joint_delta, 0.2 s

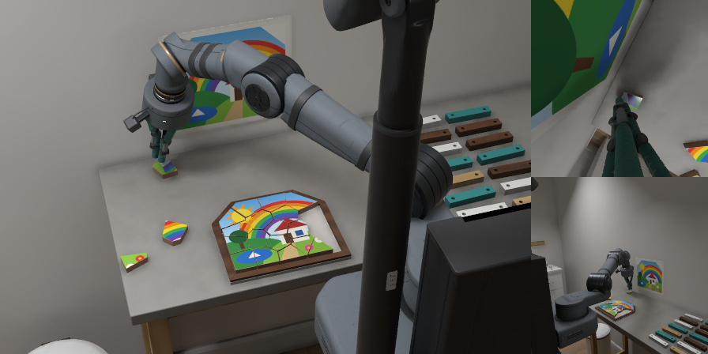R joints -1 -36 68 38 -21 67 39, 710 349 820, 27 14 -95, -30 -93 -23, 4. Torso joints 675. Base. Camera -728 488 1947, 74 -19 -64, -27 -96 -2

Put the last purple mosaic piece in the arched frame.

R506493508503506486500503 B500500500
